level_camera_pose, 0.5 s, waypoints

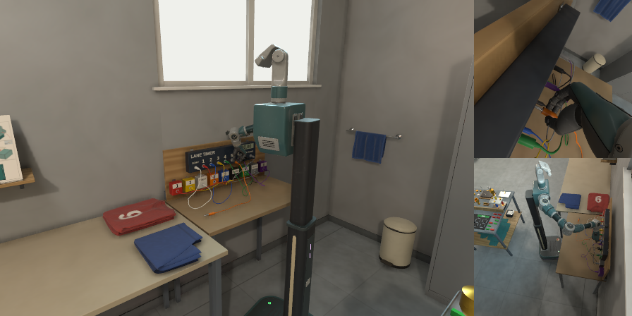R -7 550 1933, -33 94 1, 77 26 57, 10, tips 15 33 124, 24 57 125, 6 58 125, -10 43 56, -22 42 51. Base. Camera 1556, 0 26 96, 100 0 0
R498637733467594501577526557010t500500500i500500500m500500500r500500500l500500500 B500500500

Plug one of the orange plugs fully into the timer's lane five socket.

R498636734466594503578526557000t502518493i498490497m500492497l501500500
